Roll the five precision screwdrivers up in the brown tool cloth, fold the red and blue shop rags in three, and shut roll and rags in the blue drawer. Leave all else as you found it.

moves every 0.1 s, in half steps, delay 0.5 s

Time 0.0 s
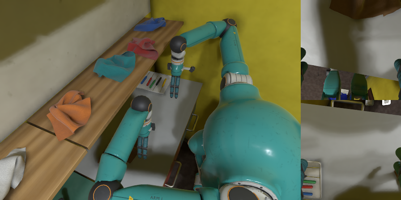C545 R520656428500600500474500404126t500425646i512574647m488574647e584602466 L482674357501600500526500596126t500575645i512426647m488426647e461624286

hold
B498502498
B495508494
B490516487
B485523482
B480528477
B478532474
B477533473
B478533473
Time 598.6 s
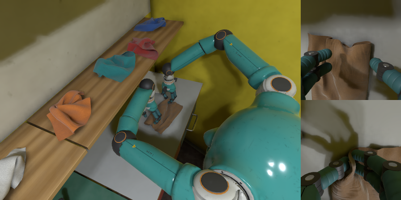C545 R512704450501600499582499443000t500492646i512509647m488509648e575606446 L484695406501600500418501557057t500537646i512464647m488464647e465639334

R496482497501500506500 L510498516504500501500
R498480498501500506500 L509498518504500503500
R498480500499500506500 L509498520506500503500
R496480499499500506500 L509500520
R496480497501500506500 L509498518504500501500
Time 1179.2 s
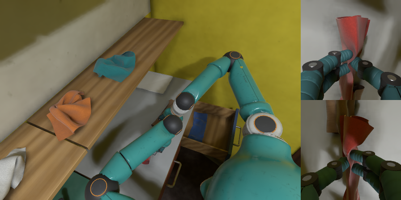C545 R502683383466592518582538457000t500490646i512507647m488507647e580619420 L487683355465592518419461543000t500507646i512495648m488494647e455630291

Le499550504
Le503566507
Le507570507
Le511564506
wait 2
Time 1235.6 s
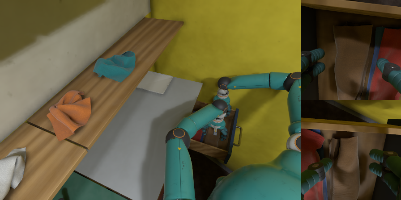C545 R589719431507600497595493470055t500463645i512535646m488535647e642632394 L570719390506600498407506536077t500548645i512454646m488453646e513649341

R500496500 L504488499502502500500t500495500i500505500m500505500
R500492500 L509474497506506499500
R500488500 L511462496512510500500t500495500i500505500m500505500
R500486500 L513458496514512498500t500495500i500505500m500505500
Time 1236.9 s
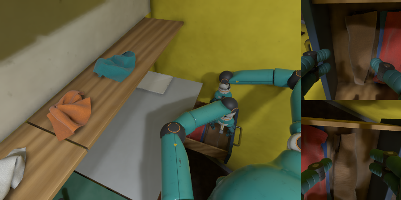C545 R589709431507600497595493470055t500463645i512535646m488535647e643628392 L578705388510599513413502549057t500537645i512464646m488463646e508640342

R493486503502500502500 L538496490515512492500t500495500i500505500m500505500
R489486504501500504500 L542502490513510494500t500495500i500505500m500505500
R491486505501502504500 L548508491513508496500t500495500i500505500m500505500
R491486503 L550512492511508496500t500495500i500505500m500505500
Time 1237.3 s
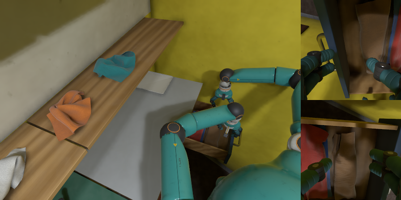C545 R589706431507600497595493470055t500463645i512535646m488535647e644626392 L585704386517596524418501557045t500531645i512469647m488469646e508640342

R491486503502502502500 L550514492511508496500t500495500i500505500m500505500
R491486505e498492500 L550514492511508496500t500495500i500505500m500505500
R491486505502500502500e494488501 L552514492511508498500t500495500i500505500m500505500
R491486503502500502500 L548516491509508497500t500495500i500505500m500505500
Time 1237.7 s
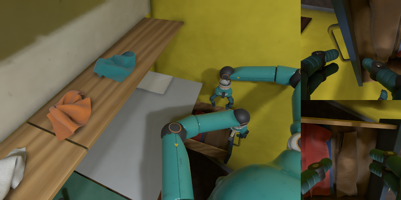C545 R587703432505600498595494470055t500463645i512535646m488535647e644625392 L594703384524591533423498563033t500525645i512475646m488475646e510640342

R491486503501502504500 L544522491509506497500t500495500i500505500m500505500
R491488503 L532536491506504499500t500495500i500505500m500505500
R491486505502502502500 L521542493t500495500i500505500m500505500
R491490503 L515538494502500502500t500495500i500505500m500505500
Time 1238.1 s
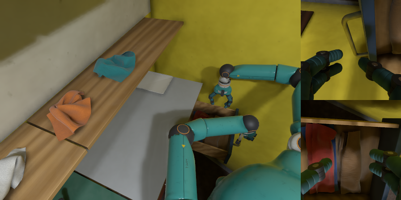C545 R585699432503600499595496469055t500463645i512535646m488535647e643624392 L605706383529588539426495567021t500519645i512481647m488480646e517643341

R496492501500500502500 L511528496t500495500i500505500m500505500
R498496502 L505514497t500495500i500505500m500505500
Li500505500m500505500
Lt500497499i500503499m500503499
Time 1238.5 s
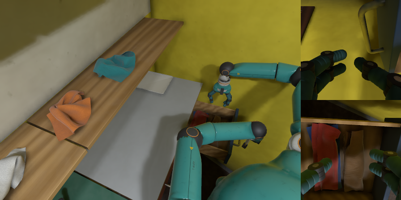C545 R583697433501600500595499468055t500463645i512535646m488535647e643623392 L614711381532585542429491570010t500513645i512487647m488486647e524647340

Lt500490495i500508496m500508496
L500502500t500482490i500514493m500514493
L500514500502500500500t500481489i500515493m500515493
L500526500504500503500t500489494i500509496m500509496
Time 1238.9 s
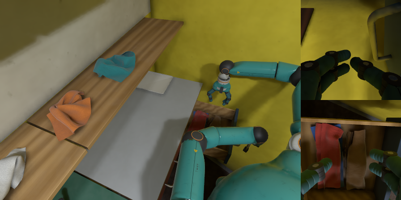C545 R582695434500600500595500468055t500463645i512535646m488535647e643622392 L616717380531585543429490570000t500507645i512492647m488492647e528650338

L502532498503500505500t500496498i500504499m500503499
L502532498t500501500i500499500m500499500
L502532498504500503500t500501500m500499500
L500532500504500503500
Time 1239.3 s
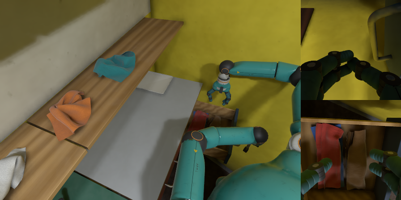C545 R582695434500600500595500468055t500463645i512535646m488535647e643623392 L616717380531585543429490570000t500502644i512496645m488496645e528650338

L502532500504500503500
L502530500503500505500
L500518500
Li500501500
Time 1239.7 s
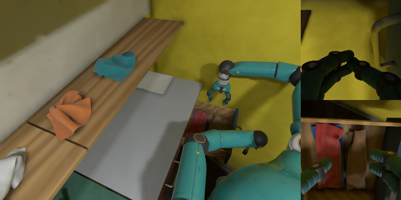C545 R582695434500600500595500468055t500463645i512535646m488535647e643623392 L617724380529585545430487570000t500503644i512496646m488496646e530653337

hold
hold
L496500501m500501500
L491500505t500499500
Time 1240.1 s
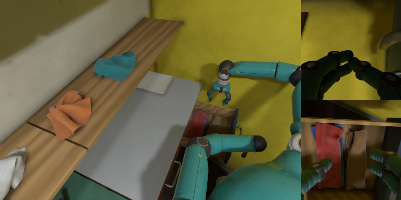C545 R582695434500600500595500468055t500463645i512535646m488535647e643623392 L617730380527584547430484570000t500504644i512495646m488495646e532657335

L487500506502500500500
L487500506e493492507
L487500506502500502500t500498500
L487500508
L480502509504500503500i500502499
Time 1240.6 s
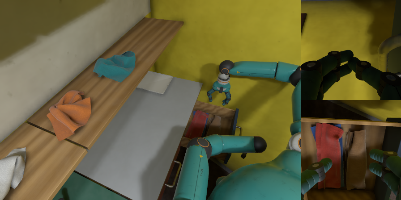C545 R582695434500600500595500468055t500463645i512535646m488535647e643623392 L616731380526584547430483569000t500504644i512495646m488495646e532657335

L474502512503500505500
L465504517505498507500
L460504520505498507500t500502500i500502499
L461504518505498505500
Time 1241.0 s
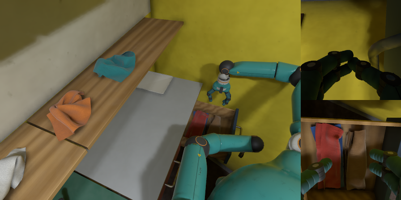C545 R582695434500600500595500468055t500463645i512535646m488535647e643623392 L614731381526584548430482569000t500504645i512495646m488495646e530656336

L460504520505498505500
L460504520505498505500t500501500m500503499
L463504518505498507500
L460504520505498507500
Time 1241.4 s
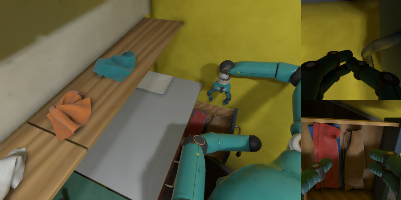C545 R582695433500600500595500468055t500463645i512535646m488535647e643623392 L610731383524583550431478569000t500501644i512494646m488494646e528655337

L460504520505498505500
L460502520505498505500
L463502518505500505500m500502499e481490505
L463504518505500505500e483488505
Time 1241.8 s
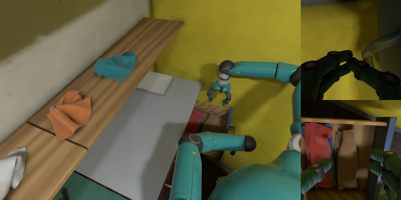C545 R582695434500600500595500468055t500463645i512535646m488535647e643623392 L604731386521582553432473568000t500502644i512494646m488494646e524655338

L460504520505498507500
L460504520505498507500
L460502520505498505500
L460502520505498505500
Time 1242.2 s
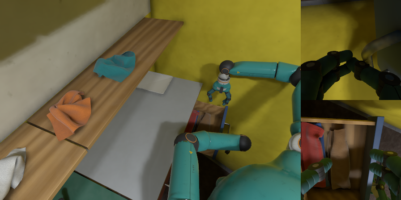C545 R582695434500600500595500468055t500463645i512535646m488535647e643623392 L597731389518581556433468567000t500502644i512494646m488494646e520654339

L463502518505498505500
L465504519
L463504518503498505500
L463504518505500505500
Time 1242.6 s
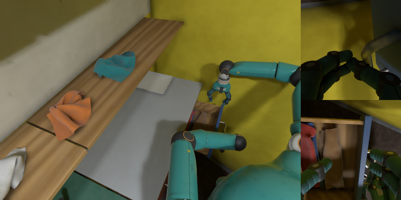C545 R582695434500600500595500468055t500463645i512535646m488535647e643623392 L591732392515579559435463566000t500502644i512494646m488494646e517652340

L463504518505500505500
L463504518503498505500
L463504518503498505500
L465502519504498503500t500502500e484492501
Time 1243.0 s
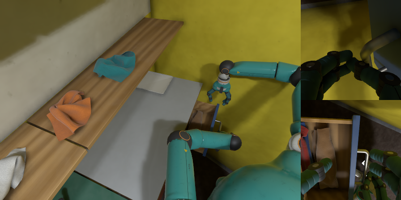C545 R582695434500600500595500468055t500463645i512535646m488535647e643623392 L585732394512578562435459564000t500502644i512494646m488494646e514651340

L462502520504498503500
L463502518503498505500
L463504518505498505500m500501500
L463504518505500505500i500501500
